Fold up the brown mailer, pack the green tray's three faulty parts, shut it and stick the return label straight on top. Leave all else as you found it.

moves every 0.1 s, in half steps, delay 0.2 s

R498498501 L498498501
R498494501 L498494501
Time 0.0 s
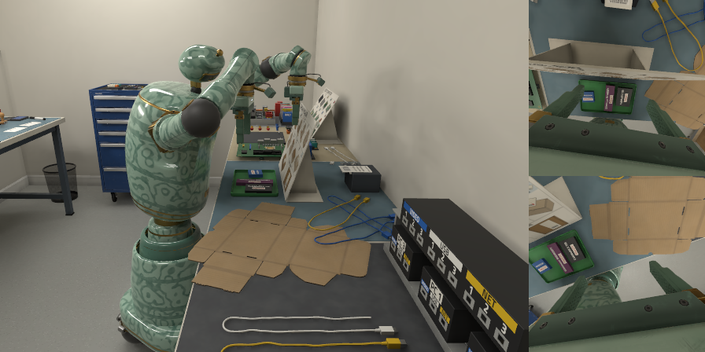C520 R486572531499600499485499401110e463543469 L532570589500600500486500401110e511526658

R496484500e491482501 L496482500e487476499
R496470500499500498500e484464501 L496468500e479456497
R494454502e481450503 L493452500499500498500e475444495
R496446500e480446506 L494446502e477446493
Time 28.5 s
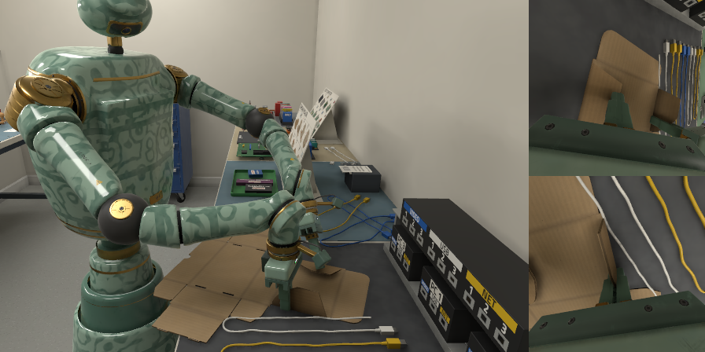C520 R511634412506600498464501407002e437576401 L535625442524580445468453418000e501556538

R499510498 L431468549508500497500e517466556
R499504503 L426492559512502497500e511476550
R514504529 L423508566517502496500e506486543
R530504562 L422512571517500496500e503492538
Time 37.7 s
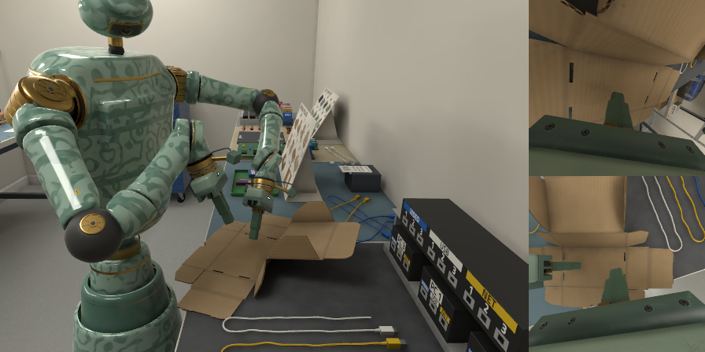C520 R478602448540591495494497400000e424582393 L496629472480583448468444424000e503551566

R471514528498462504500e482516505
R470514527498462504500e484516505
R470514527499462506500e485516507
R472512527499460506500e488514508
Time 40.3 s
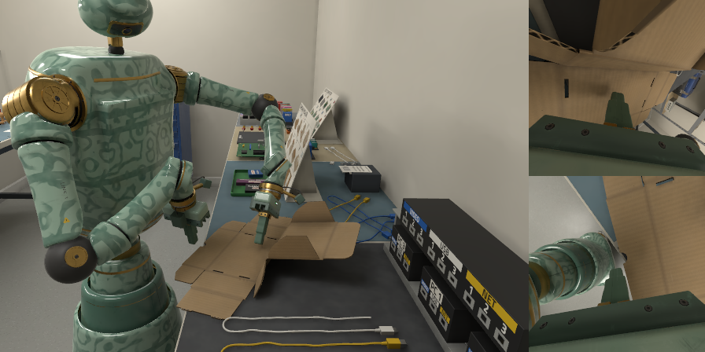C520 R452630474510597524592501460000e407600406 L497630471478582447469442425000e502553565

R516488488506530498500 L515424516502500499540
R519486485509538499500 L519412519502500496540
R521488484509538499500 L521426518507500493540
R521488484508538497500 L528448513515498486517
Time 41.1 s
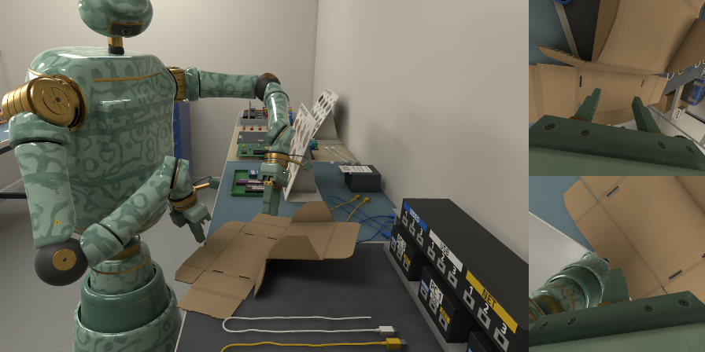C520 R460625469523594526565505424000e402601405 L507610476492591458464458417055e505534567

R522490486508538497500e493506507 L536482508524494475500
R524496485508538497500e490506511 L536482508524494475500
R524504485506538498500 L536482508523494473500
R525506487507538500500 L537482510523494473500
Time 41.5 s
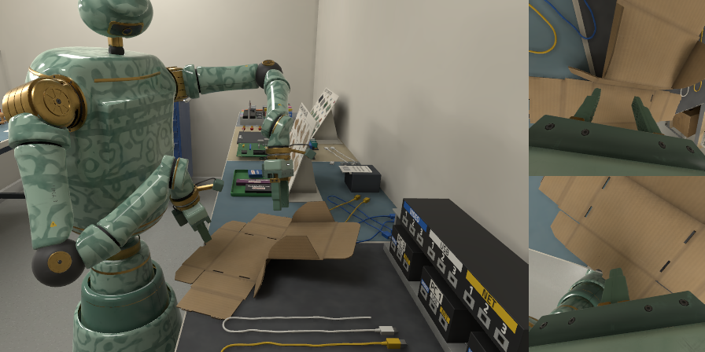C520 R464624466531592524541510409000e400602406 L515606478511596474462480410055e505524559

R526508488509538499500 L536484508523494476500
R525508487508538497500 L521490503514496484500
R525508487508536497500 L506496501
R525508487508536497500
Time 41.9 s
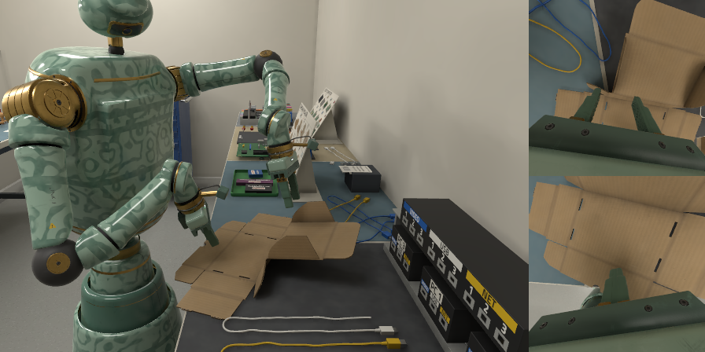C520 R470626463538591520514515402000e399604410 L522603479527596489464499407055e504517551

R526508485508538497500
R525508487509538499500
R525510487509538499500
R526508488508538497500
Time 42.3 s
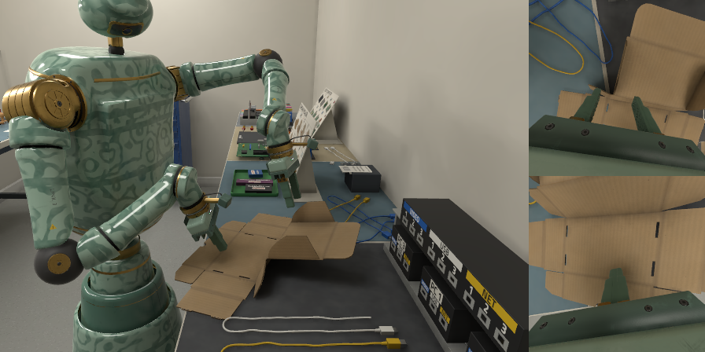C520 R475628460543589514487521403000e397606414 L522603479528595489464500407055e504517551

R524508489506536498500
R515504493504522500500
R505500497502508499500 L500498500
hold
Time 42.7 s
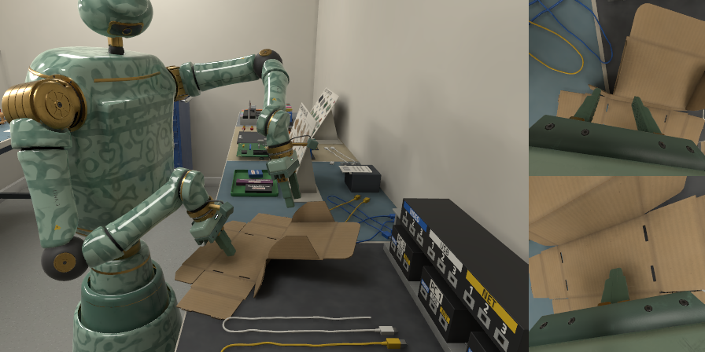C520 R480629458546588508465526410000e398608420 L522603479528595489464500407055e504517551

hold
hold
R501510497 L520538494502500506500
R503520493 L538574490505500511480
R504528495500498500500 L535574492504500509500
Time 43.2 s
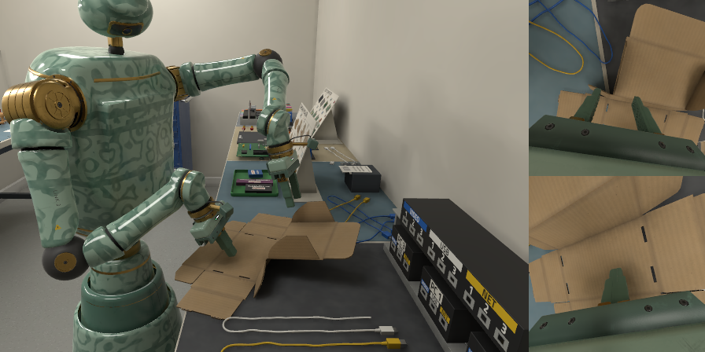C520 R480629458547588507465526410000e397608419 L522603479527595489463500407055e504520550

R502526499 L520552494502500503478
R497516502 L508530497
L504518500
L503510501
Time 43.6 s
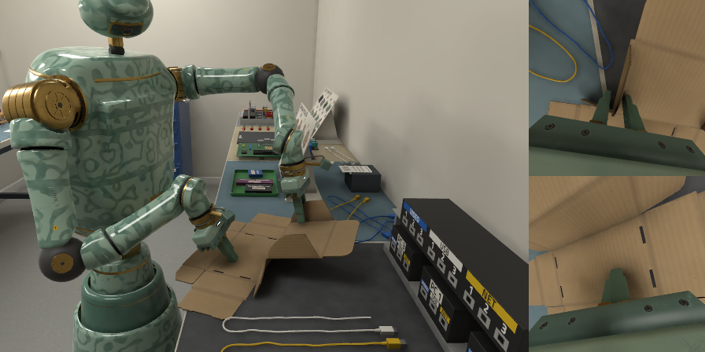C520 R481633457548587508466527410000e396607418 L528617477522597491464500407019e505529545

hold
hold
L500502500500500500494
hold
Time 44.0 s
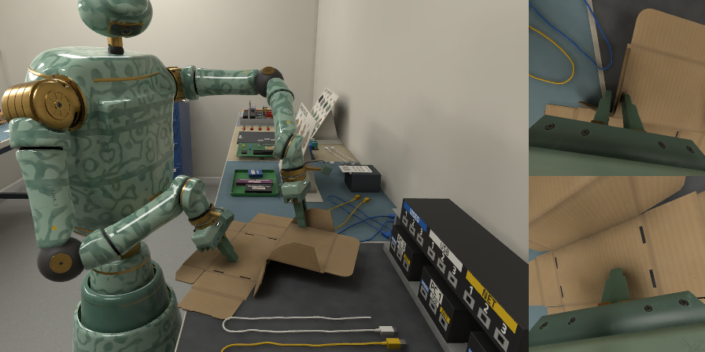C520 R481633457548587508466527410000e396607418 L529618477522597491464500407019e505530545

hold
hold
L500500500500500500486
hold
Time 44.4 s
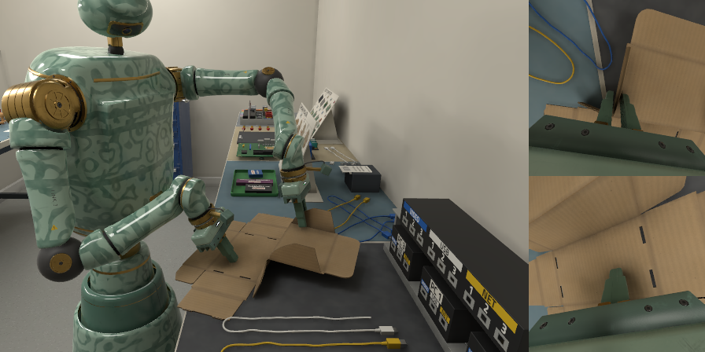C520 R481633457548587508466527410000e396607418 L529619477522597491464500407014e505530545

hold
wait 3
R497516502 L479494509496500486500
L459488517490500473500
L447492522487500468500
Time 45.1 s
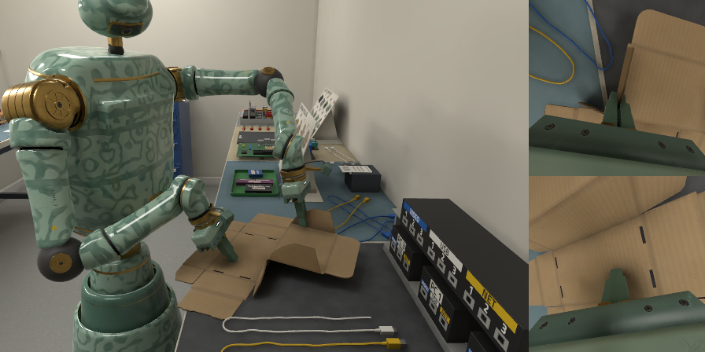C520 R481633457548587508466527410000e396607418 L529618477524597491464500407002e505528546

L449498521487500468500e502504522
L454506520488500470500e503534519
L457512518487500468500e503558519
L460518516486500466500e501576516
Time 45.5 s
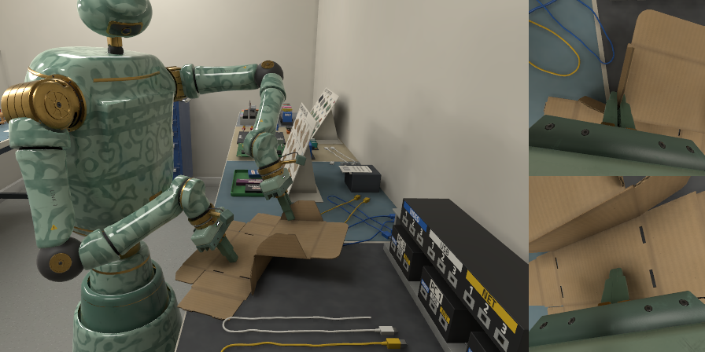C520 R481633457548587508466527410000e396607418 L519615481546587483464500407002e506528551

L465522515486502466500e496588512
L466528514487502465500e490600511
L471530514488500467500e483604511
L480528510491500475500e481584512
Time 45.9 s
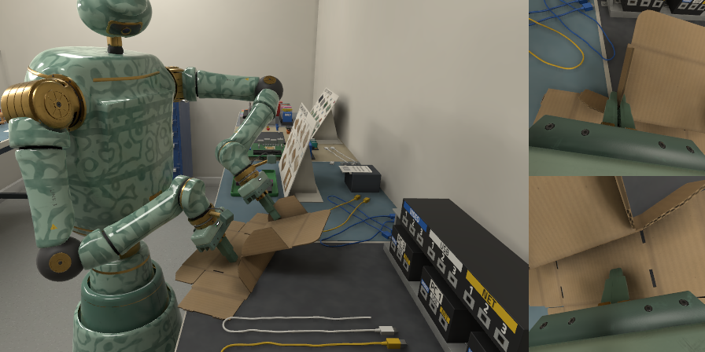C520 R481633457548587508466527410000e396607418 L510618484565571474464500407002e505545554

L487528509495500489500e483558511
L492528505499500498500
hold
hold
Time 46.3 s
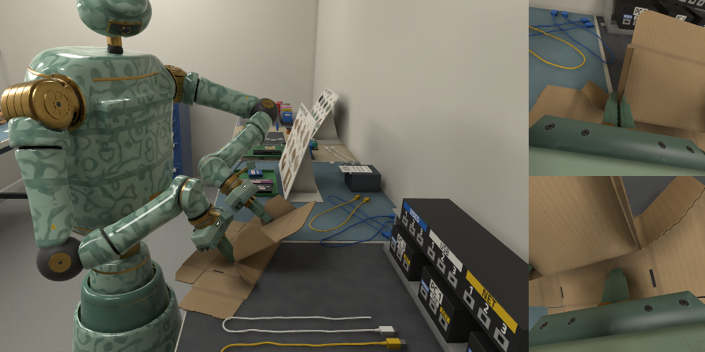C520 R481633457548587508466527410000e396607418 L506620486577557470464500407002e502557556

hold
hold
hold
hold
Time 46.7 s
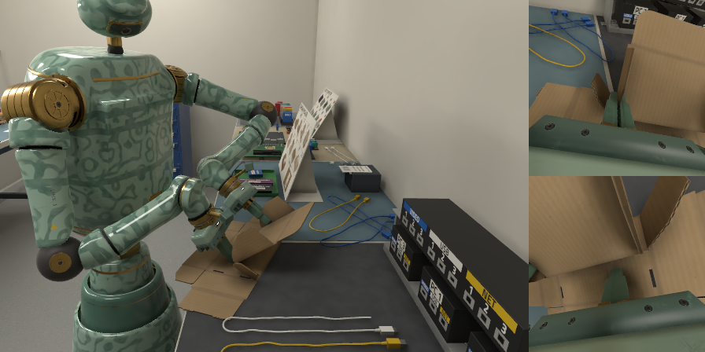C520 R481633457548587508466527410000e396607418 L505621486576558470463499407002e502558556

hold
hold
hold
hold
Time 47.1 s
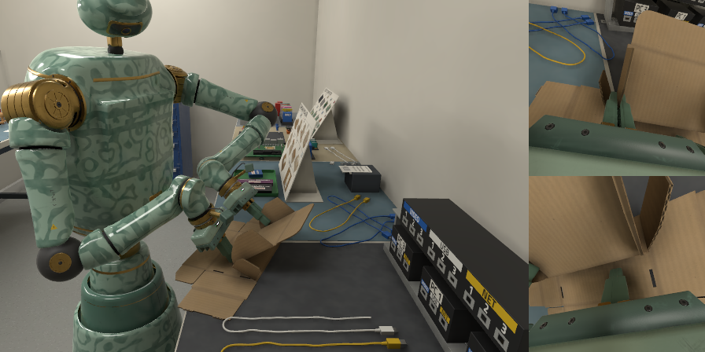C520 R481633457548587508466527410000e396607418 L505622486576558470463499407002e502558556

hold
L499514503500500500500
L498518504501500497500e492526505
L498522504501498497500e488534510
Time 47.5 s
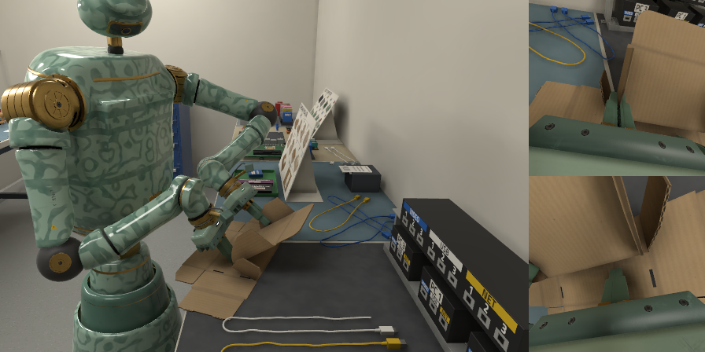C520 R481633457548587508466527410000e396607418 L505622486576558470463499407002e502558556

L498526504e488530508
L498524504501500502500
hold
hold
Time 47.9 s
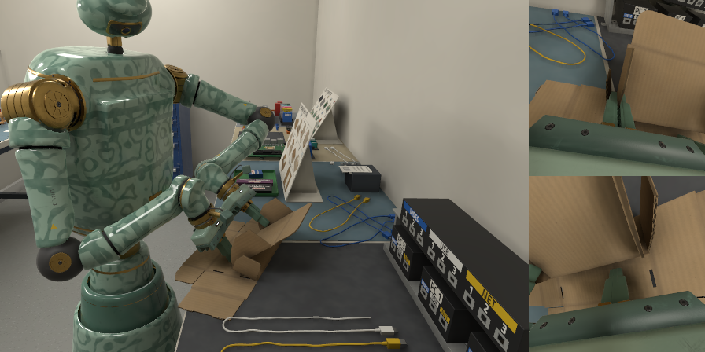C520 R481633457549587508466527410000e396607418 L504623486578555470464500407002e500563558

hold
hold
L517500496508500516500e504486514
L534476490512500530500e514456522
L551464484513500532500e520432513
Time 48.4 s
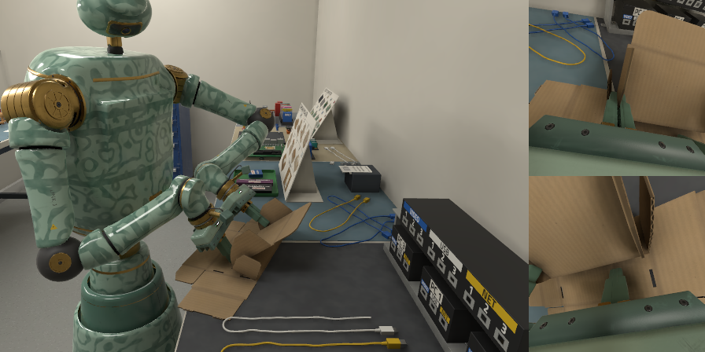C520 R481633457549587508466527410000e396607418 L504623486578555470464500407002e500562559

L561466477512500530500e520428501
L571478474512498530500e515438493
L573488472511498528534e511452488
L550498482506500517500
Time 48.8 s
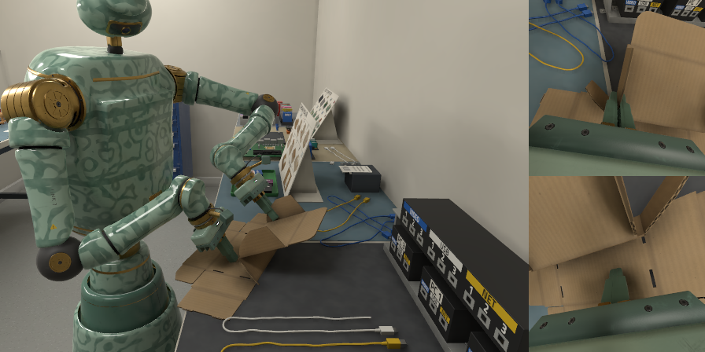C520 R481633457549587508466527410000e396607418 L514616483561576476463500407002e504547560

L519504493503500508500
hold
hold
hold
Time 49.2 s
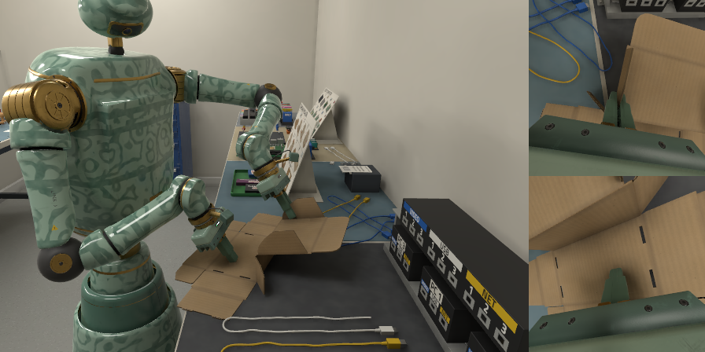C520 R481633457548587508466527410000e396608418 L522614480551583480463500407004e505544559

R497512499 L498494501
R497492499 L478462510
R496470500498498504500 L456434516498500501464
R487464506497484502500 L450452508493502512500
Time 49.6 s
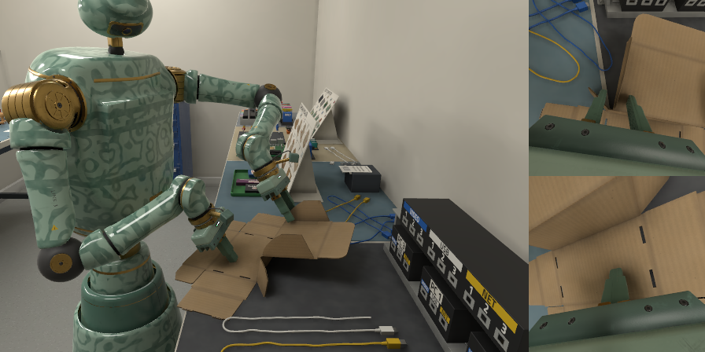C520 R481633457548588508466527410000e396608418 L521614480551583480464500407036e505542560

R477478512494470502500 L455490493488506526500
R474490515491462501500 L460514485486508533500
R474492515491460501500 L461518484484508534500
R474492515491462501500 L461520484484510534500
